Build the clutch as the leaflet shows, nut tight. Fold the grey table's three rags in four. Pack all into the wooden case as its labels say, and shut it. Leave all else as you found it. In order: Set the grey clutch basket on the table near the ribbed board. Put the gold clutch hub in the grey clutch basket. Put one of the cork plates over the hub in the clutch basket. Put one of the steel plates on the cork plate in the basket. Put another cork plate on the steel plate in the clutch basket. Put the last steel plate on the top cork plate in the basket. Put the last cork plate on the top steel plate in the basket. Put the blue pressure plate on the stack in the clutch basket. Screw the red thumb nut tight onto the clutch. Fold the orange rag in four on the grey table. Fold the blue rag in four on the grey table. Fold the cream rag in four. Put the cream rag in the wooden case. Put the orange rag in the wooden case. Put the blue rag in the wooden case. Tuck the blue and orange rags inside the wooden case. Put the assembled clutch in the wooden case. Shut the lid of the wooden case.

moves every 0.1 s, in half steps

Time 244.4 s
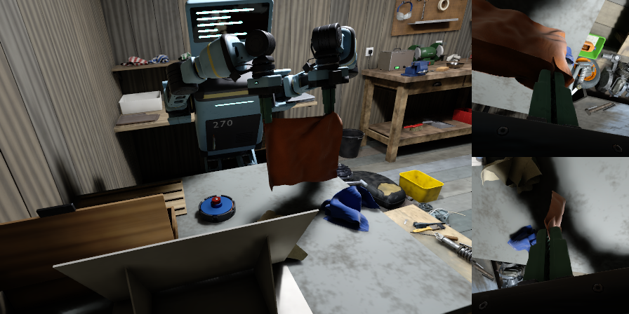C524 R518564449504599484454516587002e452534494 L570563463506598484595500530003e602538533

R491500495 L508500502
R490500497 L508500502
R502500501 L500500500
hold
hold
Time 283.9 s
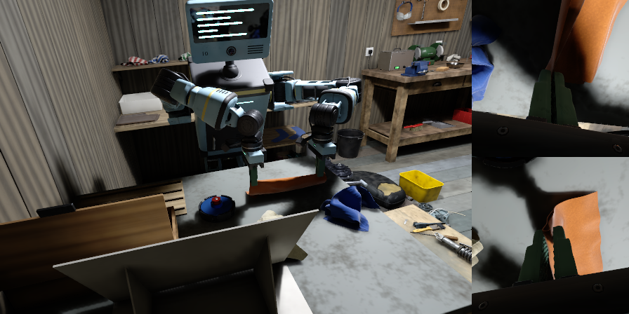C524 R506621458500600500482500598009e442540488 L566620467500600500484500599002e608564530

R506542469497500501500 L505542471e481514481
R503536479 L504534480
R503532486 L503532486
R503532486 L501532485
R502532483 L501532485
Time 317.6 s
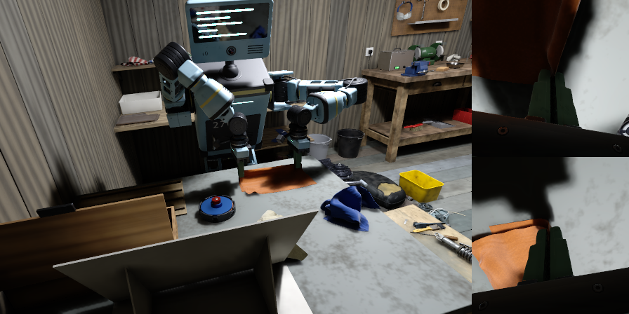C524 R496631494500600499478501598003e444519500 L555631507500600500478500598003e621566546

R504462484 L504464484
R505462478 L505462478
R506462472e472506489 L506462472
R507464470e467516482 L508464468
R508464468e469520481 L507464467
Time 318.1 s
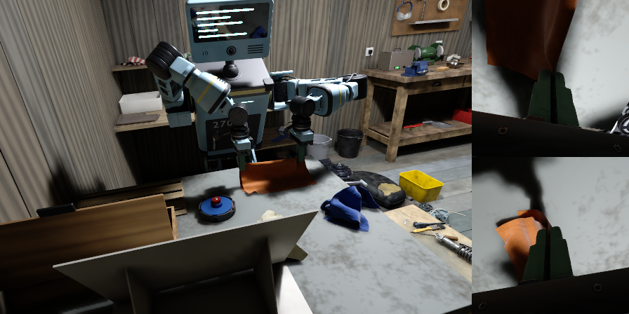C524 R498621487500600499478501598003e437520499 L557621500500600500479500598003e620562545

R508464468e473518483 L508464468
R507464470 L507462470
R507462470 L507462470
R507468474e490510492 L506470472
R503498490e488522484 L503498490
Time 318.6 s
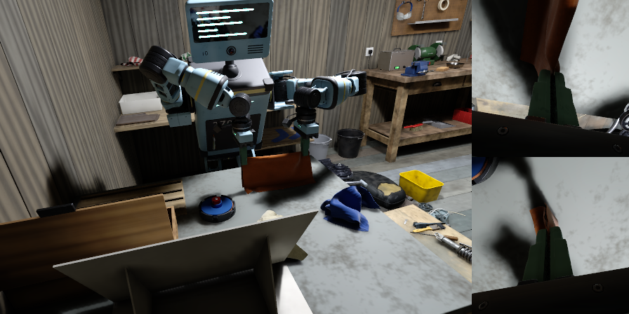C524 R500611479499600499478500598003e432522496 L559611492500600500478500598003e617558542

R497532510e495524484 L498530512e503504504
R495546522e505514491 L496546523
R496546525 L496546525
R495544527 L495544527
R495540527 L495540527
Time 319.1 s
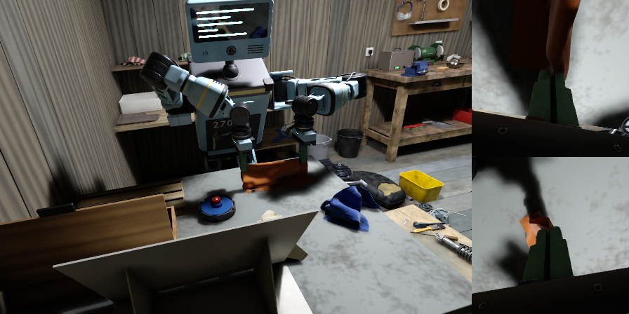C524 R499620484499600499479501598003e433527494 L558620497500600500478500598003e619561544

R493538526 L494538528
R492538527 L494538528
R494538528 L494538528
R495538527e531490510 L495536527
R495532522e540480519 L495532522
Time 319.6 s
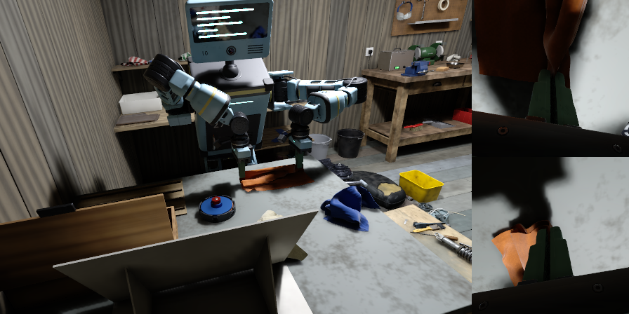C524 R497632491499600499479500598003e438527494 L556631505500600500478500598003e620566545

R496524516e535480519 L497524514
R498520512e529488514 L498520512
R497518510500500500519e527490513 L497518510500500500519
R497512505e516494509 L499512506
R498510504502500501500e508502502
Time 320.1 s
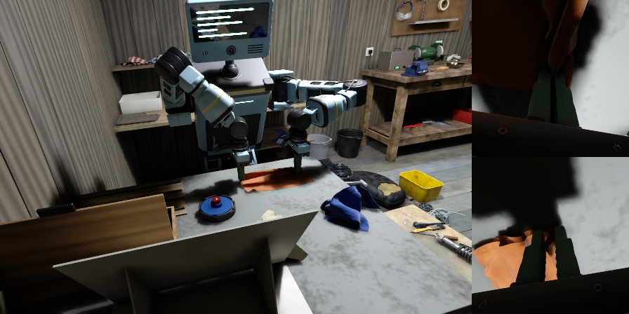C524 R496637495499600499479501598019e445524498 L556636508500600500478500598003e621568546

hold
hold
hold
hold
hold
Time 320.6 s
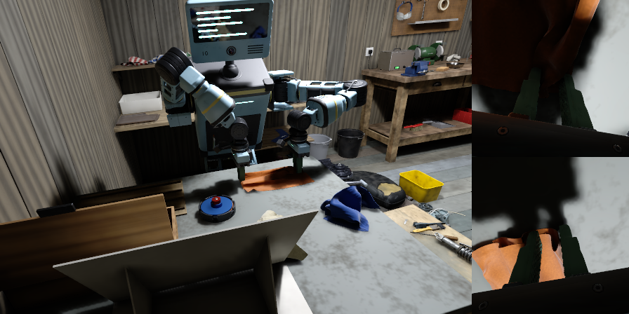C524 R496637495499600500479500598022e446524498 L556636508500600500479500598022e621569546

hold
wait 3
R500500500500500500506 L499500502500500500505
R498498508e505490507 L498498508
R496496516e514482517 L496498516
R495496518e516478520 L497498519
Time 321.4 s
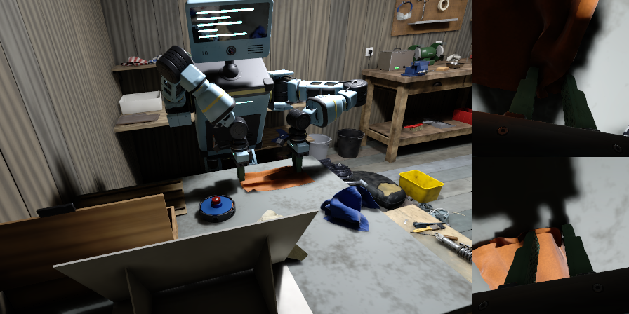C524 R496637496499600500479500598028e447522499 L555636509500600500479500598027e621568546

R495494518500500500505e512480520 L497494519500498500506
R496480511 L498478512
R497464505 L498462504
R500454500 L498456499
R502452496500500500506 L502454496501502498505e501470503
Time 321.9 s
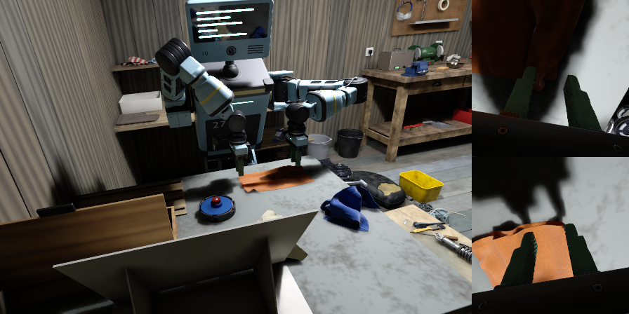C524 R495630499500600500479500598033e445516503 L554629512500600500478500597033e622566548

R504446480 L511446479
R509438462e453502490 L518440459500500500500
R512436454e443522476 L522438451
R512436454e447528471 L522434451
R512434452e457526474 L522432451
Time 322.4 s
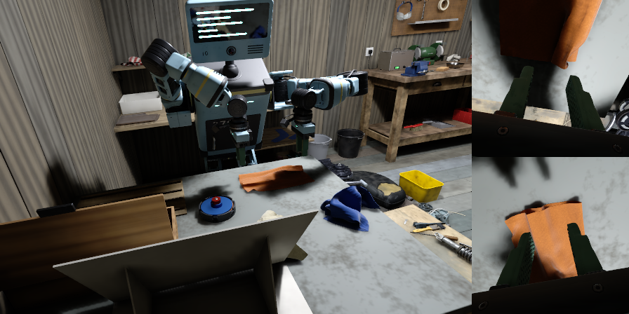C524 R497615491500600500479500598039e433517500 L559615504500600500478500598038e621558548

R511440456e473520483 L520440454
R506462472 L514464471
L506488489
hold
R500500500
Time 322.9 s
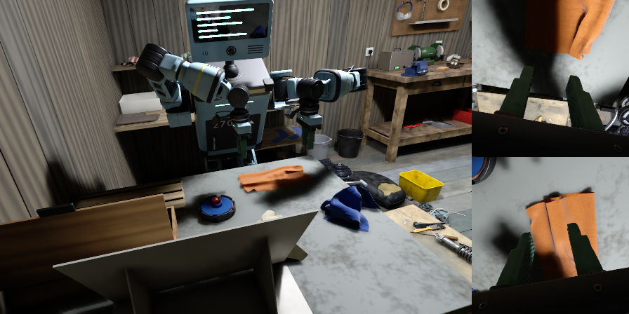C524 R499605484499600500479500598039e429520498 L562605496500600500478500598038e620555546

R501506498500500500492 L500506500500500500495
R507532492 L499532493
R512560486 L501560485
R515574481 L502574480e498526487
R515576481e517522486 L501576482e497526489
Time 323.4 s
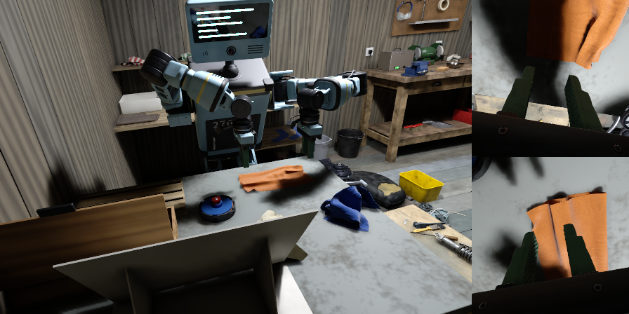C524 R501616481499600500479500598031e434525495 L562615493500600501478500598033e619559544

R514576483e528544479 L500574484e496528491
R513572484500500500500e526548478 L499570486
R510554490 L500552488
R506534494 L501534494
R501526498 L501526498
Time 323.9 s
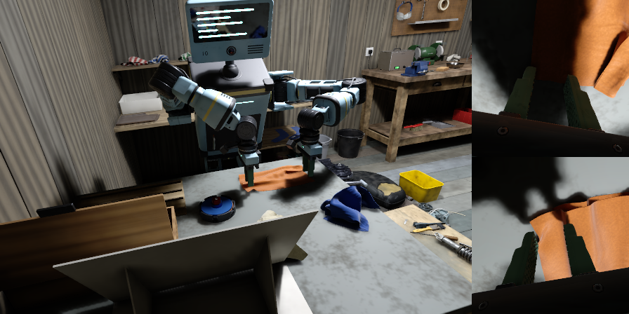C524 R503632477499600500479500598031e440535490 L562631490500600500478500598033e618566542

R500524500 L500524500
R501524498 L498524499
R501524498 L499522497
R500516500 L501514498
hold
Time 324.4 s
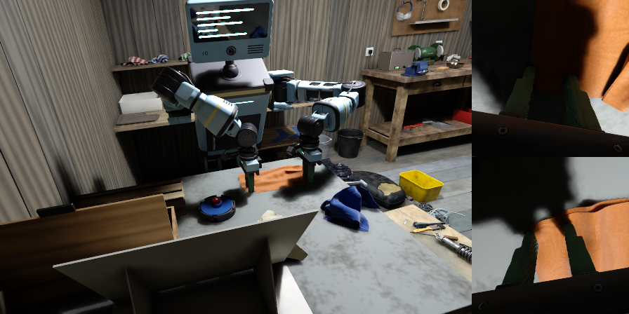C524 R504638477499600500479500598031e442538489 L562637490501600500478500598033e617569541

hold
R500500500
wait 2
R500502500 L500502500
R500504500 L500506500
R500506500 L500508500
R500508500 L500508500
hold
R500506500500500500494 L500508500500500500494
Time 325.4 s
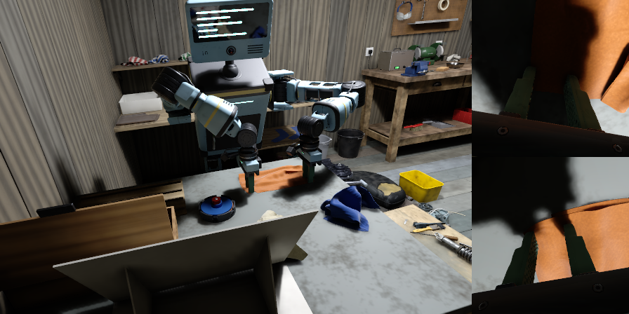C524 R503638477500600500479500598031e442538489 L562637490501600500478500598033e617569541

hold
hold
L500506500
R501506498500500500495 L500506500499500502494
hold
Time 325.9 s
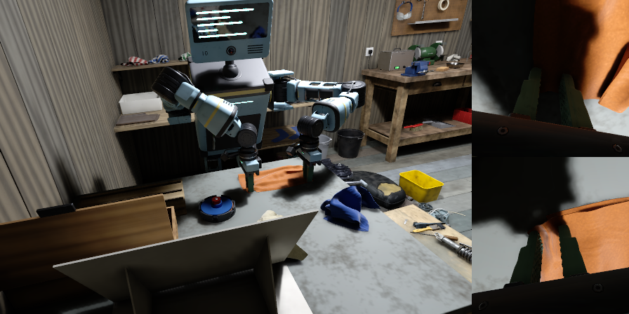C524 R504638477500600500479500598020e442538489 L562637490500600500478500598022e618569541

R500506500500500500495 L501506498500500500494
hold
R499506497500500500495 L501506498498500499494
hold
R499506497500500500497 L501508498500500500497
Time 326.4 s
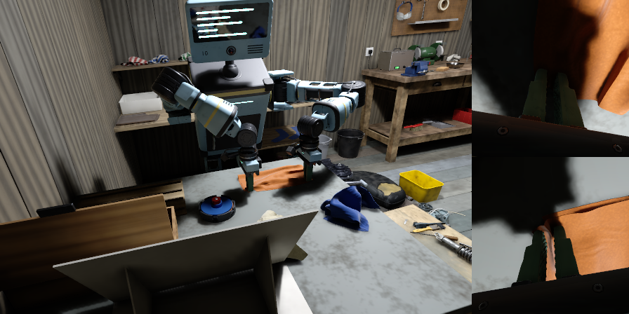C524 R504638477500600500479500598010e442538489 L562637490500600500478500598010e618569541

hold
R500508500500500500495 L501506498500500500495
hold
R500506500
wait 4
L501508498
hold
hold
L501494498
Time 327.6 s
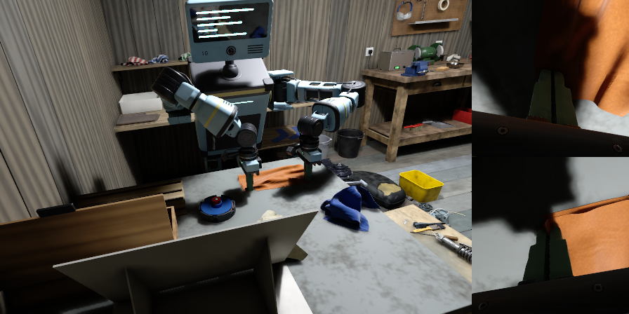C524 R504638477500600500479500598002e442538489 L562637490500600500478500598002e618569541

L503488499
L503482499
L502480501
L501486498
hold
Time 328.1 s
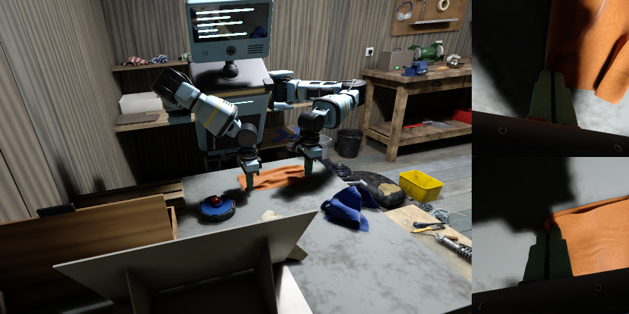C524 R504638477500600500479500598002e442538489 L562633490500600500478500598002e618567542

hold
L500500500
R500502500 L500496500
R499482502 L500480500
R498458504 L500462500
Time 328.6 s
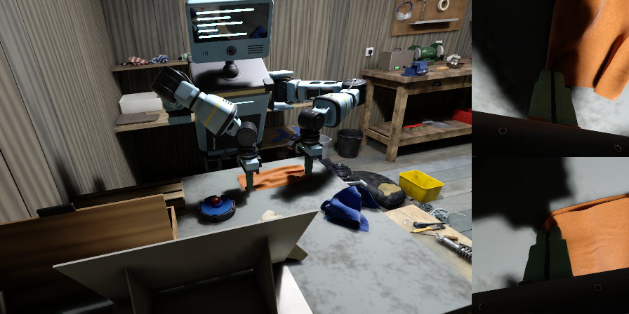C524 R504635477500600500479500598002e441537489 L562630490500600500478500598002e618567542

R498440504500498500500 L499454502
R498438504 L498452504
R499440502 L499454502
R500440500 L500452500
R500440496 L502448496e498472499
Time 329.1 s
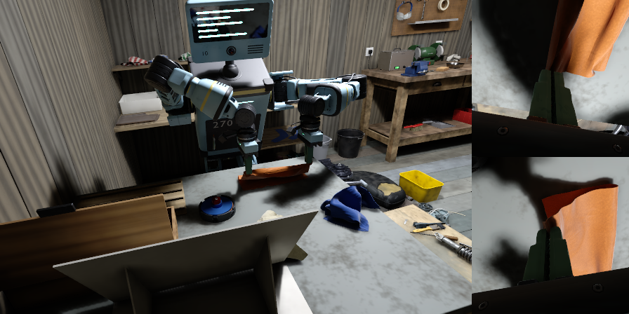C524 R503619478500600500478500598002e437529493 L562617490500600500478500598002e618562543

R501442489e496486507 L503444490e495470497
R503444486e490482510 L503444486e491472495
R502444488 L503444486
R503440486 L503442486
R502442488 L502442488
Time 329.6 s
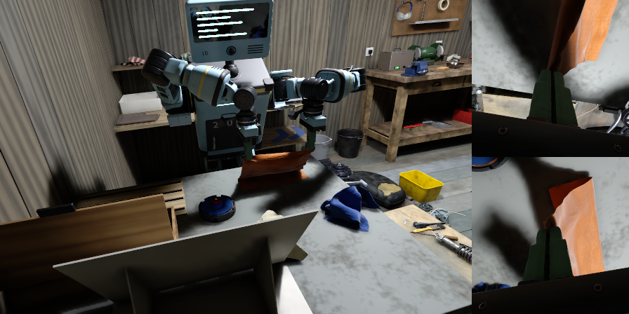C524 R504603474500600500478500598002e434524495 L563601487500600500478500598002e616554542

R505442487 L503442486
R504444484 L502444483
R508446473 L506444472
R510446460 L509446459
R512446454 L511446451
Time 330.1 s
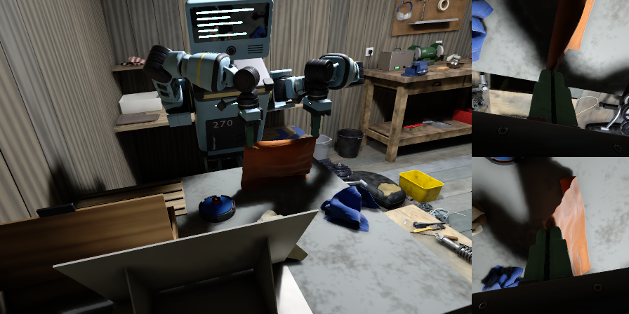C524 R505589468500600500478500598002e435522497 L564588481500600500478500598002e612549539

R511446451 L513446450499500497500e469470478
R512444452 L513446450e465470476
R512446452 L512446452498500499500e466472479
R512446452 L512446452
R511452456 L511450456
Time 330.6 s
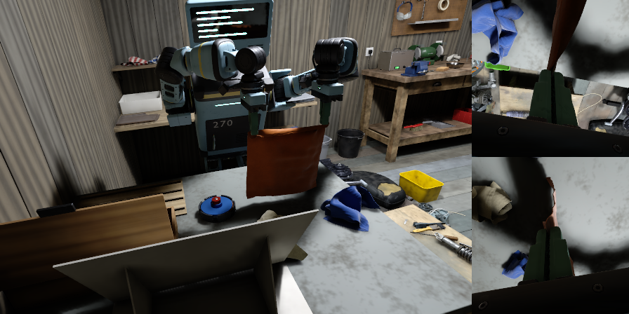C524 R509573454500600501478499598002e444523498 L568571467500600500478500598002e603541532

R508470473 L506470472
R503490490 L501488489
hold
hold
hold
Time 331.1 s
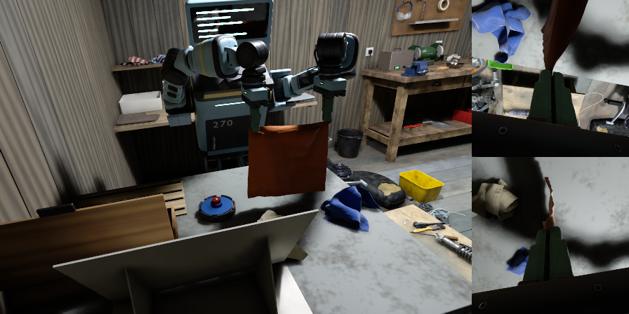C524 R509570452500600500478500598002e449525498 L568569464500600500478500598002e599539530

hold
hold
hold
hold
hold
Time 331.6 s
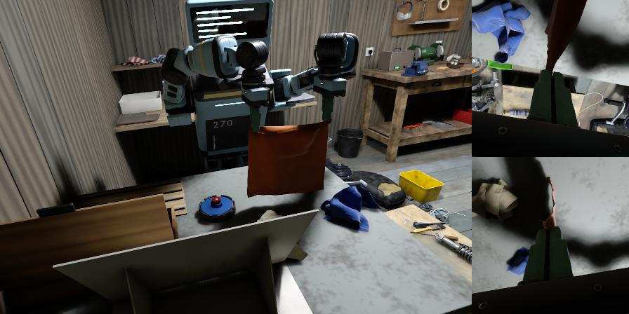C524 R509570452500600500478500598002e448525498 L568569464500600500478500598002e599539530

hold
hold
R495512522 L496514525
R488524546 L490530547
R484528558 L486536559
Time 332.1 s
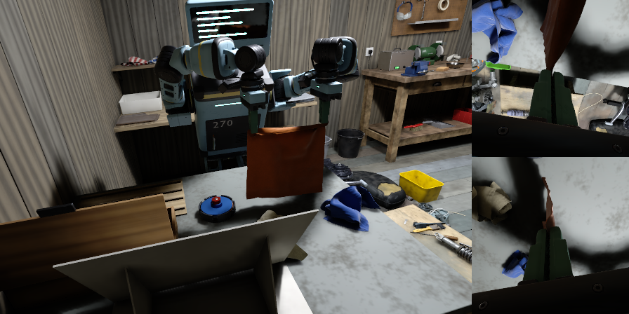C524 R508574458500600500478500598002e444522498 L567573470501600499478501598002e603541533

R484530558500502500500 L486536559
R486538551e455500494 L487540552
R488546548 L489546549502500501500
R487550545 L488548546
R488548548 L490548547
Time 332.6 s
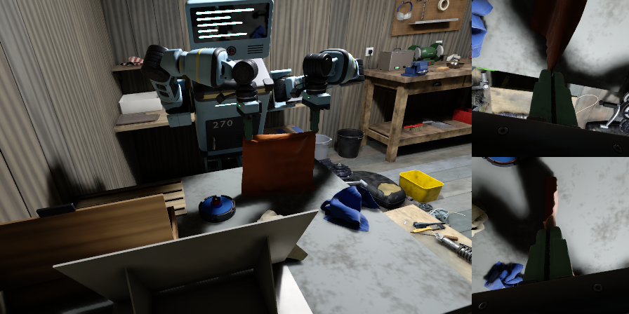C524 R504585472500600500479500598002e433521497 L563585484500600500478500598002e612546540

R488548548 L489550549e525516525
R487548545 L488548546
R487550545 L488548546
R487548545 L488548546
R488548546 L489550549
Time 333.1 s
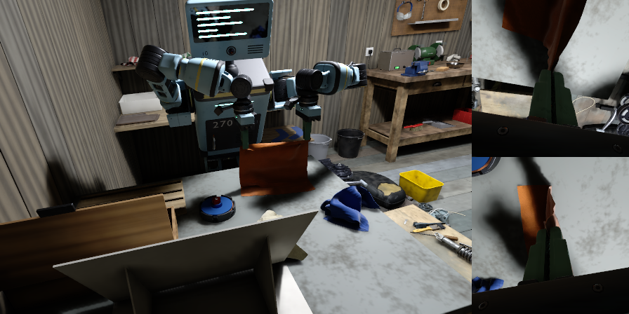C524 R501598484500600500479500598002e429521497 L560598497500600500478501598002e618551545

R488550548 L489550549
R488550548 L488548548
R488544543 L489544544
R493528526 L495528527
R497510510
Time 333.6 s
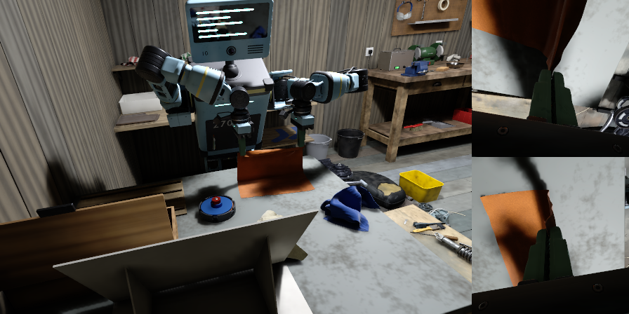C524 R499609494500600500479500598002e429521497 L558608507500600499478501598002e622557549

L500500500
hold
hold
L500500500
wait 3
R496506503500502500500 L498498492500502500500
R493512508500506500500e502490508 L494496481500506500500e490490485
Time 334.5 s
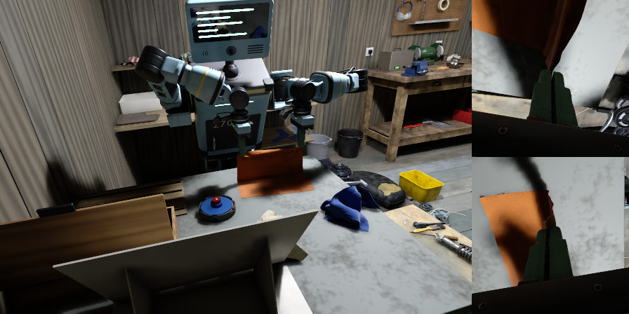C524 R498609494500600500479500598002e429521497 L558608506500600500479500598002e621557549

R490514510500506500500e509478516 L493496476502508501500
R492512507500506500500e512472520 L494496474500506500500
R497510489500506500500e509488509 L498500467500506500500
R501508469500506500500e505506496 L502506458500506500500
R504508459500506500500e501514489 L505510453500504500500
